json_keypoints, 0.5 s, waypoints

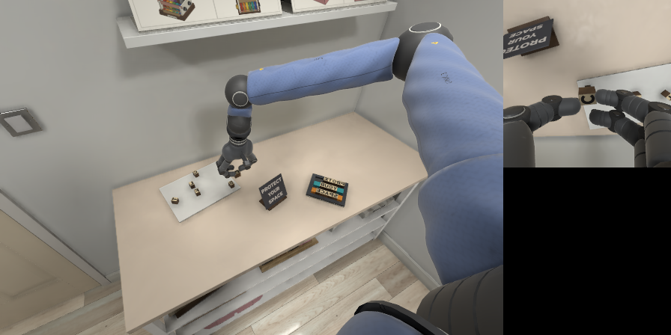R 755 -179 166, 18 3 -98, -6 100 2, 15, tips 0 -20 158, 15 19 161, -15 14 159. Camera 135 -33 810, 67 -23 -70, -32 -95 0
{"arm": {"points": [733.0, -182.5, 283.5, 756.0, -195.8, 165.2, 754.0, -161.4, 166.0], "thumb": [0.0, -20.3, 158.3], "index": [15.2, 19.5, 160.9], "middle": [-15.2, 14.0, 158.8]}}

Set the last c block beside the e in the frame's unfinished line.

{"arm": {"points": [725.0, -293.9, 295.0, 733.3, -314.6, 176.7, 747.3, -299.8, 176.8], "thumb": [0.0, -17.7, 156.5], "index": [15.2, 14.0, 158.3], "middle": [-15.2, 13.5, 158.9]}}
